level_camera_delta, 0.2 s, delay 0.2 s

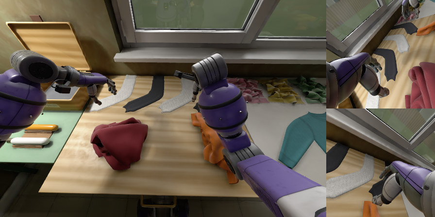R 152 357 359, 2 100 5, 42 -5 91, 60, tips 15 10 124, 21 84 125, 4 84 125, -13 84 121. L -247 348 329, 1 100 1, -58 1 -82, 60, tips 15 -9 124, 21 -84 126, 4 -85 125, -12 -85 122. Base. Head 0 53. Camera 1293, 0 79 61, 100 0 0

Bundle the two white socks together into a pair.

R453523524497521501501t500499500i500500500m500501500r500500500 L446511536501512500501t500500500i500499500m500500500r500500500 B500500500
